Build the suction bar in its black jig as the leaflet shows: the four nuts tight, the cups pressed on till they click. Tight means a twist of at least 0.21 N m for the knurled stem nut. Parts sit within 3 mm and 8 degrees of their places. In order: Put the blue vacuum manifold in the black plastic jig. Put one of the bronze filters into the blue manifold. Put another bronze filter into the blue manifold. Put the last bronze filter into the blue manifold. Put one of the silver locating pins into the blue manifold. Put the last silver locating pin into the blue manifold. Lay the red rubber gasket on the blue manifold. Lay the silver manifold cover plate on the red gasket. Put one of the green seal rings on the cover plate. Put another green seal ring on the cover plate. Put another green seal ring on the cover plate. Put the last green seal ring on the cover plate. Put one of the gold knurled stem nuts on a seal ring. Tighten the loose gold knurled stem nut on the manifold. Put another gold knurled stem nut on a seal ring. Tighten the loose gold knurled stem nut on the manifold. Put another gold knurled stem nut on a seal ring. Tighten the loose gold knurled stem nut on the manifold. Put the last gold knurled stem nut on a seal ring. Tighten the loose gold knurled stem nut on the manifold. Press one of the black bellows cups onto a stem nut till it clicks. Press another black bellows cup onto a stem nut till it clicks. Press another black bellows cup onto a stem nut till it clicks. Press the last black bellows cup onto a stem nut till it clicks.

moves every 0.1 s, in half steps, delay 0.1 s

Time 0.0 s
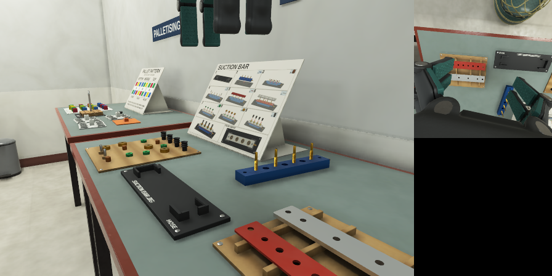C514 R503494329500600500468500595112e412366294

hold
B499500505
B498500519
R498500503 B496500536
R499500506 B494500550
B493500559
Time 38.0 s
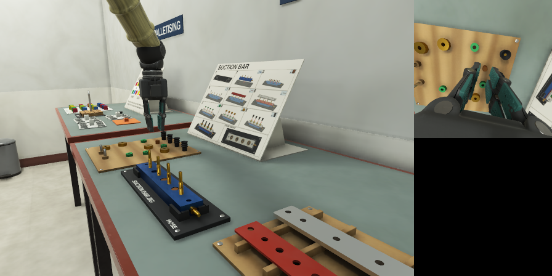C514 R458545473500600499593501537022e427415383

R501516498
hold
hold
hold
R500500500
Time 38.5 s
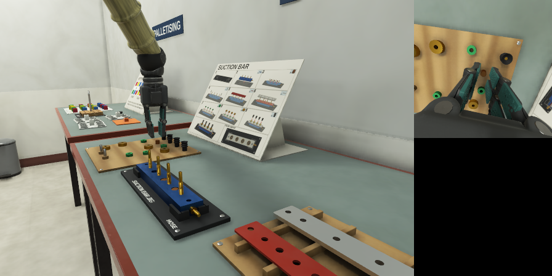C514 R458549473500600500593500537022e427416384

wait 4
R502508501
R503518499
R503522499
R500520500500502500500
R498514499
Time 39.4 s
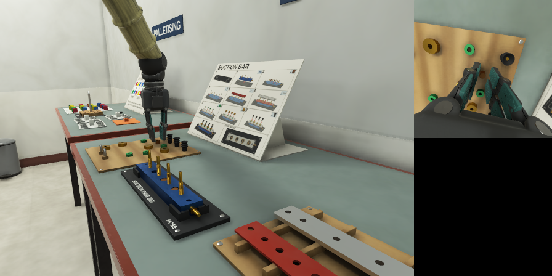C514 R459552473500600500593500537022e428418385

R498508499
R500502500
hold
R500498500500500500478
hold
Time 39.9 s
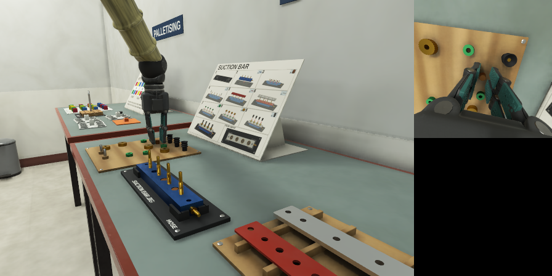C514 R458554473500600500593500536022e428420386

hold
R500500500
hold
hold
R500482500e502490492
R499462497e500478484
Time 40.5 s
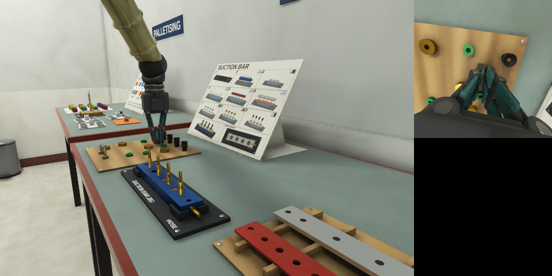C514 R458554473500600500593500536008e428420386

R501438482500498500500e498458471
R504424465500494500500e499442455
R510428441500494500500e504434442
R514448418499494502500e511436434
R517470405499494502500e515444432
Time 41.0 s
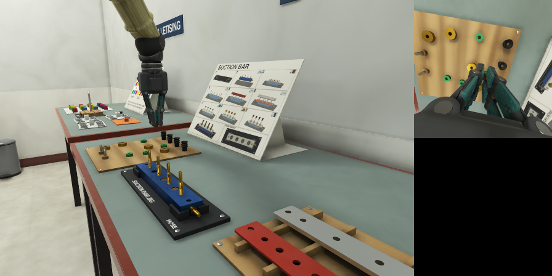C514 R460537463500600501592499539008e428407375

R517484401497494501500e516452433
R515492400498494499500e518458434
R515496400500494500500
R516500398499494502500
R516500398497494501500
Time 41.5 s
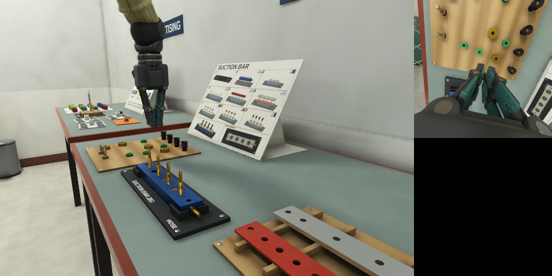C514 R464533435500600501589499545008e432393356

R515500400498494499500e515472435
R514498401500494500500e518476430
R516500398499496502500e515476432
R515502400497496501500e513480435
R514504413498494499500
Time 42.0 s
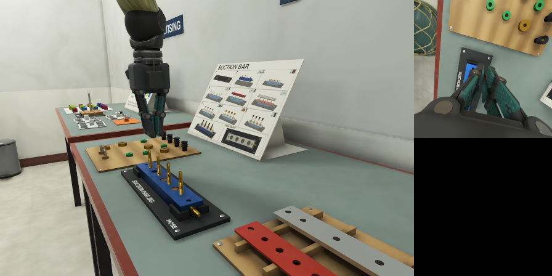C514 R469534404500600501587500550008e437384334

R511508427
R507510449
R505514468
R502514485498498499500
R500510496
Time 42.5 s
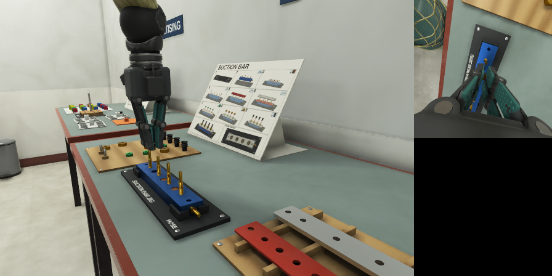C514 R470536392500600501586500552008e438382327

R500506500500500500500
R500504500
R500504500
hold
hold
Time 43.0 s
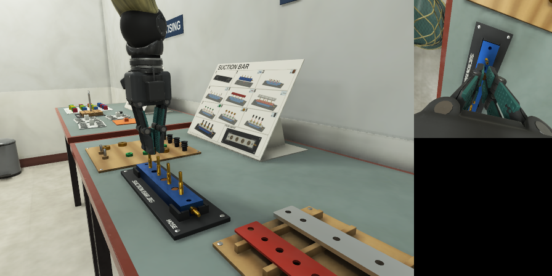C514 R471538391500600500585500552008e439383328

hold
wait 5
R500506500
R502516501e511510504
R501526503
R499532502
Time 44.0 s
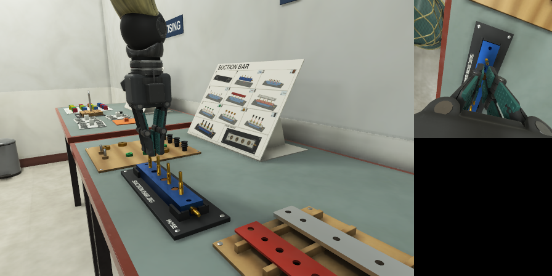C514 R471540391500600500585500552008e440384329

R500532500
R500524500
R500514500
R497510501
R497508501
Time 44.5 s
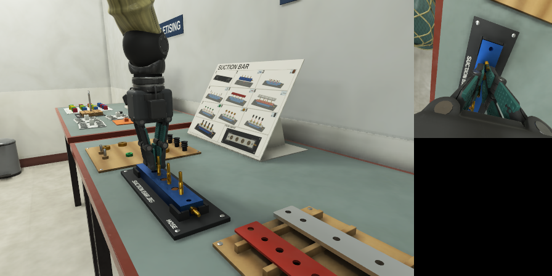C514 R471547391500600500585500552008e442388333

R500508500
R500506500
R500508500
hold
hold
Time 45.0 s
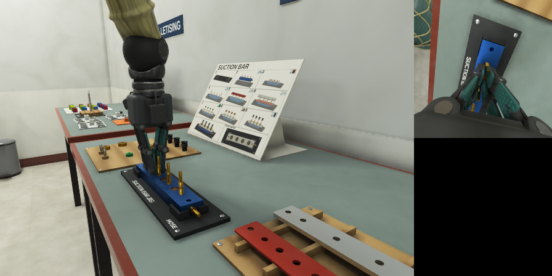C514 R471549391500600500585500552008e443389335

hold
R499500502500500500514
hold
hold
hold
R500490500
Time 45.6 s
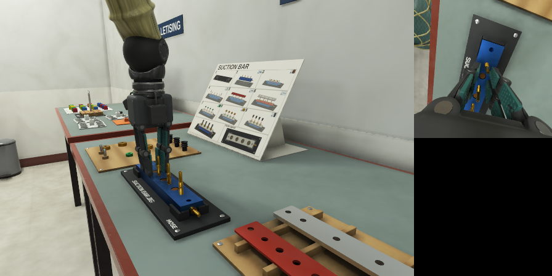C514 R471549392500600500585500552022e443389335

R500474500e495486476
R489454510500492500500e490478471
R473440526500480500500e481472473
R457446545500472500500e478478490
R443468561500466500500e482492515
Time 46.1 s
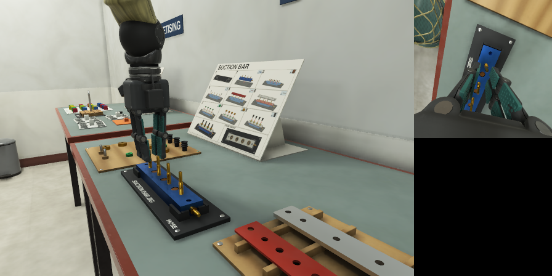C514 R468540394500600501581499558022e440385330

R437490572500464500500e487504534
R435498575499462502500e489510542
R434500572499464502500e491514543
R432502571500464500500e492514544
R432504571500464500500e494518545
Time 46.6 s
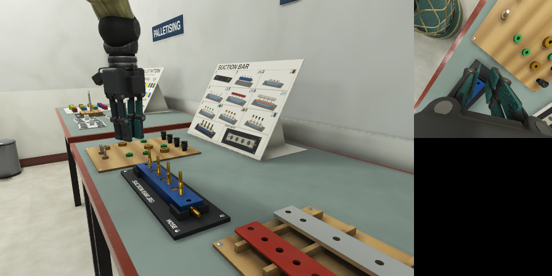C514 R451536413500600500557500582022e435385339

R435510571502464501500
R443520561502466501500
R453528551502472501500
R466534533500480500500
R483532518500490500500
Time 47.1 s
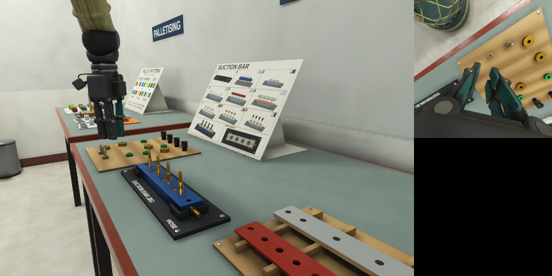C514 R435540431500600500528500596022e433391353

R494524506e511518513
R499514502502500501500e511510502
hold
hold
R500500500
